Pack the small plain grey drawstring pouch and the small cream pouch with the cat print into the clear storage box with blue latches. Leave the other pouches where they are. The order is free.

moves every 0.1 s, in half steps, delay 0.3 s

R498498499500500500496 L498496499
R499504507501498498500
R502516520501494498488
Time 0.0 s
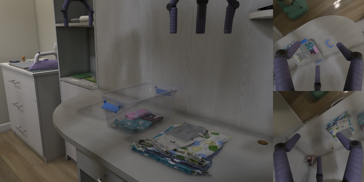C515 R527501354500600500429500570102e481390298 L442495465500600500429500570102e381395415

R504534542503490497500
R508552566504484495484
R511568584504480493500
R512578595506478489489
R512584601506476489500 L497498497
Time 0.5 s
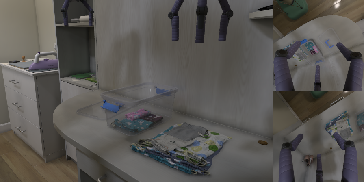C515 R528504358501600501426500568088e482392301 L442495465500600500429500570102e381395415

R513584604508476491489
R513584604508474491500
R513584604508474491489
R513586604509476489500
R513584604507476488489
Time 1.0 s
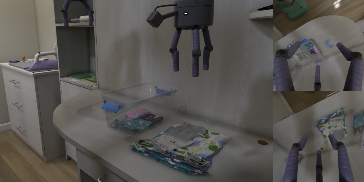C515 R531522379506600505416502555063e490403317 L442495465500600500429500570102e381395415

R515584604507476488500
R515584604508474491489
R514584605508474491500
R513584604508474491490
R514582602507476488500
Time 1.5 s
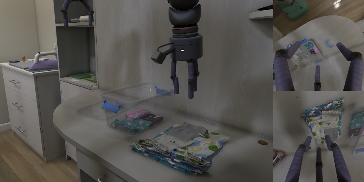C515 R534540401511599511408506539043e495421334 L442495465500600500429500570102e380395415

R513578597509476489495
R511568584508480491500
R509552565505484494500
R505532541504490495500
R503514521
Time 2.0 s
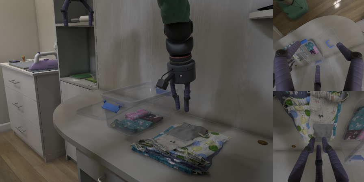C515 R537558423515597517403511522024e495443349 L442495465500600500429500570102e380395415

hold
R500496500
R500496497
hold
hold
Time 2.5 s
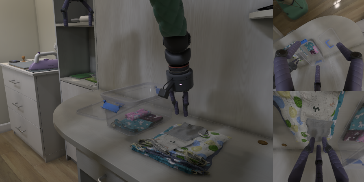C515 R538564430516597520402513517024e493454355 L442495465500600500429500570102e380395415

hold
R498494496
R499492494
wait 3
R503512503
R506528508501500498500
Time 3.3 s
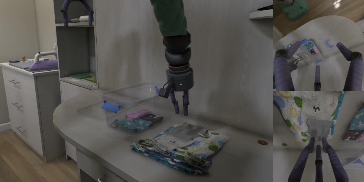C515 R538564430516597520402513517024e493454355 L442495465500600500429500570102e380395415

R512554517
R516568524503500497500
R516572524
R512564517
R506552508
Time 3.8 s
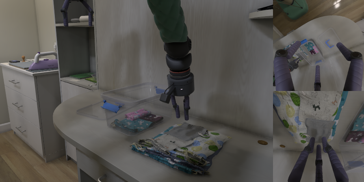C515 R539568431516597520402513517024e493459356 L442495465500600500429500570102e380395415

R503542503501500498476
R500528497
R500516497
hold
hold
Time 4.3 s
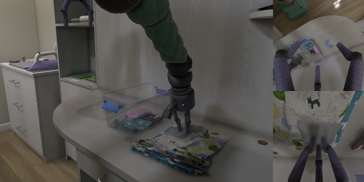C515 R542583435517596521402514517024e489478359 L442495465500600500429500570102e380395415

hold
hold
hold
hold
hold
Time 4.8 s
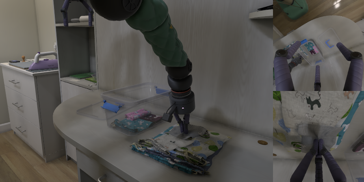C515 R542584435518596521402514517003e489482359 L442495465500600500429500570102e380395415

hold
R498484496
R498470496
R497448495
R495434493
R494422492
R494418492
R494428492
R494442492
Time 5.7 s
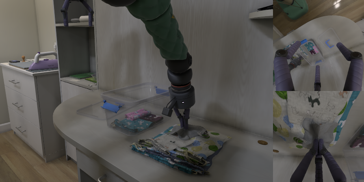C515 R542578435518596521403514517003e490474359 L442495465500600500429500570102e380395415

R495464493
hold
R498494496
hold
hold
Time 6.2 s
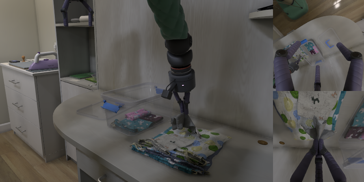C515 R541565434518596521403514517003e492459357 L442495465500600500429500570102e380395415

hold
hold
hold
hold
hold
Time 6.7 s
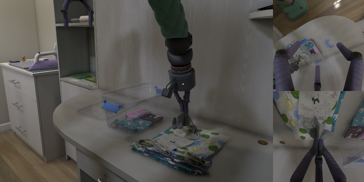C515 R541565434518596521402514517003e492459357 L442495465500600500429500570102e380395415

hold
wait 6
R496478499
R492456504
R485420508
R480394512
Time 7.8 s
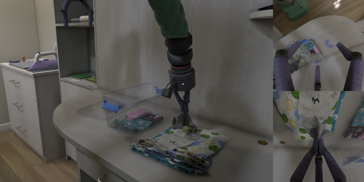C515 R541564434518596521402514517003e492459357 L442495465500600500429500570102e380395415

R474372515
R472364518
R461370525500502503500
R452382533502506504500
R447412536504518508500
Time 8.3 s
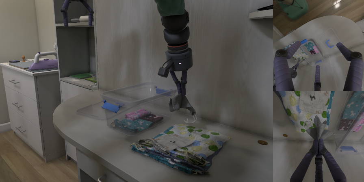C515 R538546437518596522403514517003e491446356 L442495465500600500429500570102e380395415

R447438539507530511500
R446466541508540512500
R443478544510544513500
R436488546510544513500
R432494548510544516500
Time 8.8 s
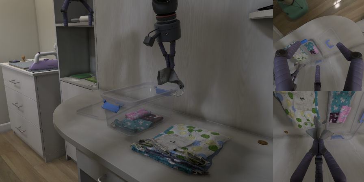C515 R528526444516596522405509529003e484433357 L442495465500600500429500570102e380395415

R431498549510544516500
R434500549511546515500
R440506544511546515500
R444516539511544515500
R451540534508536512500
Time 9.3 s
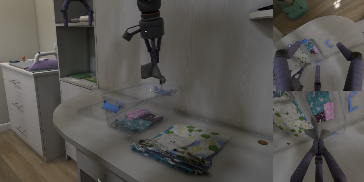C515 R516525454513596523417498555003e478434363 L442495465500600500429500570102e380395415

R456568531505526509500
R469600521503514505500
R484620510
R494634501
R498636496
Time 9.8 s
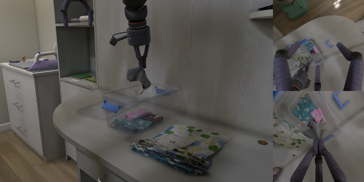C515 R504533464511596525438487577003e472441369 L442495465500600500429500570102e380395415

R498626496
R499610494501500498521
R498586496
R499566494
R501538496
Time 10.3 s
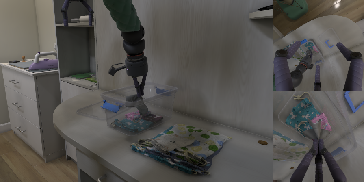C515 R502561465511596525439486578003e470463373 L442495465500600500429500570102e380395415

hold
hold
hold
hold
hold
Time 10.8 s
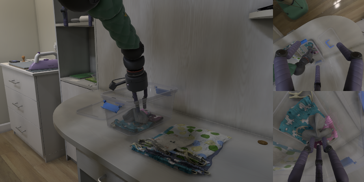C515 R503573465511596526439486578024e468477374 L442495465500600500429500570102e380395415

hold
hold
hold
R498494493
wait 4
R498496496
R498486496
R498468496
R498438496
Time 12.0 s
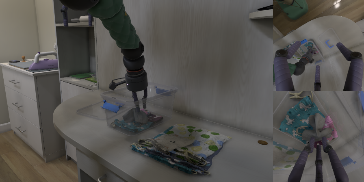C515 R502572465511596526439486578024e468476374 L442495465500600500429500570102e380395415

R498406496
R500380490
R507366479
R514380465497492500500
R522412448492478501500
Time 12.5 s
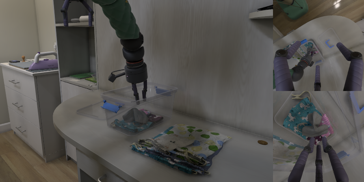C515 R502562465512596526439486578024e469467374 L442495465500600500429500570102e380395415

R532448430486466501500
R540476417483458502500
R545488408483456502500
R548494402482456500500
R547496399482456500500 L500496497
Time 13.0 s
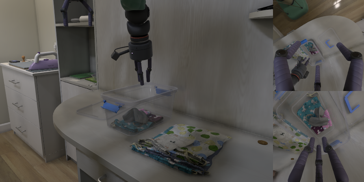C515 R506543456509597523429490570024e475446368 L442495465500600500429500570102e380395415

R547496399482454500500
R549500400480454502500
R546502403482454500500
R543514411483458502500
R539528421484460500500
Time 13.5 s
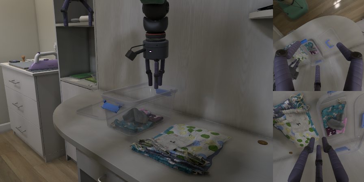C515 R516542436503599512410497544024e484439359 L442495465500600500429500570102e380395415

R531554435486468501500
R522582451
R513594469
R506584484
R502558491
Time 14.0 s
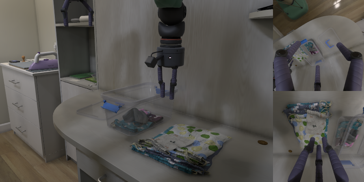C515 R525549420500600501401500517024e490439353 L442495465500600500429500570102e380395415

hold
hold
hold
hold
R498498499
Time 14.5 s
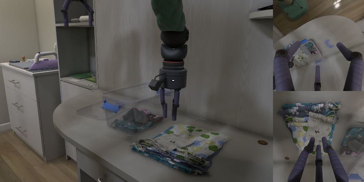C515 R526563417500600500401500515024e493450354 L442495465500600500429500570102e380395415

R498500499
R500512500
R502530501
R503556503
R503576503
R503578503
R502570501
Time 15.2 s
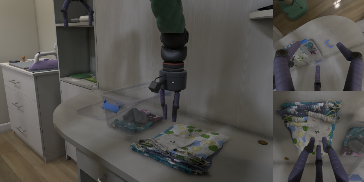C515 R527565417500600500401500515024e493452354 L442495465500600500429500570102e380395415

R500556500
R498544499501500498476
R498530499
R501516498
R500506497
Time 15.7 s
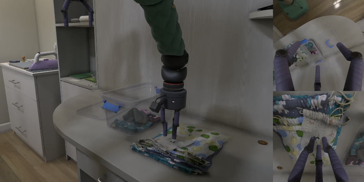C515 R527581418499600500401499515024e492467357 L442495465500600500429500570102e380395415

R500500497
hold
hold
hold
hold
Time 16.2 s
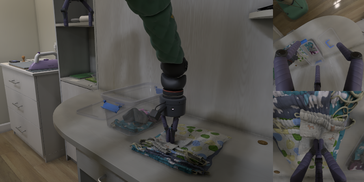C515 R527585418500600500401500515004e491472357 L442495465500600500429500570102e380395415

hold
R500494497
R500484497
R500470497
R497450497
R498434499
R497422497
R500418497
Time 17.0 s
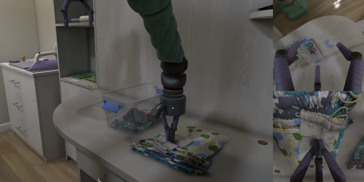C515 R527584418500600500401500515004e491470357 L442495465500600500429500570102e380395415

R500428497
R500444497
R498466496
hold
hold
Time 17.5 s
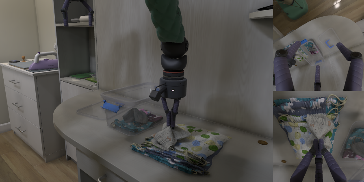C515 R527569418500600500401500515004e492457355 L442495465500600500429500570102e380395415

hold
hold
hold
hold
R498498499
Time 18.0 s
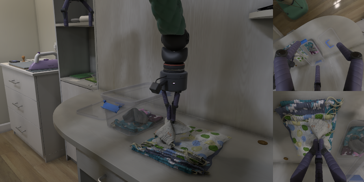C515 R527565418500600500401500515004e492453355 L442495465500600500429500570102e381395415

hold
hold
hold
R496478502
R492456506
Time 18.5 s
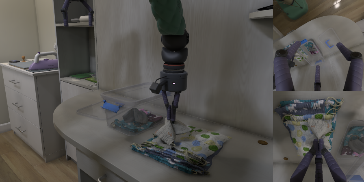C515 R527565418500600500401500515004e492454355 L442495465500600500429500570102e380395415

R486420514
R482392519
R478372523
R476364526
R468368536
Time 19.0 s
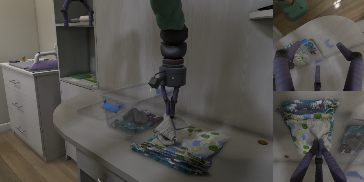C515 R526560420500600500401500515004e492449355 L442495465500600500429500570102e380395415

R460380545500504500500
R456408550502518501500
R456438550504532501500
R455466551507542501500
R454480555510546500500e477504531
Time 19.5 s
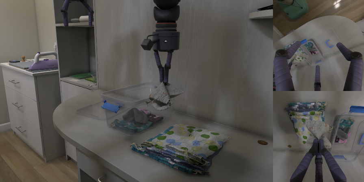C515 R521533427500600500401500516004e486433355 L442495465500600500429500570102e381395415

R450488560510548500500
R448492563510550500500
R445498563510550500500
R446500562508548499500
R450506557508548499500
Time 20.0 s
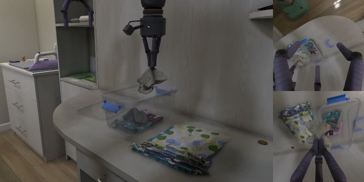C515 R511525439501600505410499543004e480431360 L442495465500600500429500570102e381395415

R455516551508546499500
R460538548508540499500
R466564542507530501500
R474596528
R486620514503508500500
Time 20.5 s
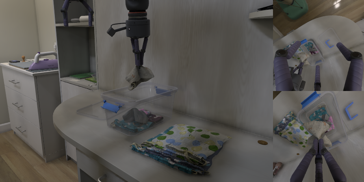C515 R500526452504599509430496571004e472435367 L442495465500600500429500570102e380395415

R495634503
R498638496
R499628494
R499614494503500500520
R500590497
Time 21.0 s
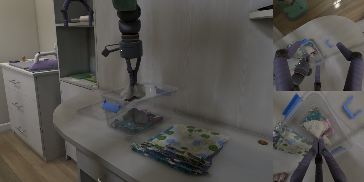C515 R495547459505599511440494580004e469452374 L442495465500600500429500570102e381395415

R501566496
R499538494
hold
hold
hold
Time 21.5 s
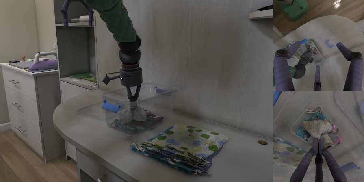C515 R496570458505599512441493580008e467472375 L442495465500600500429500570102e380395415

hold
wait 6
R499480494
R498460493
R499432494
R498412493
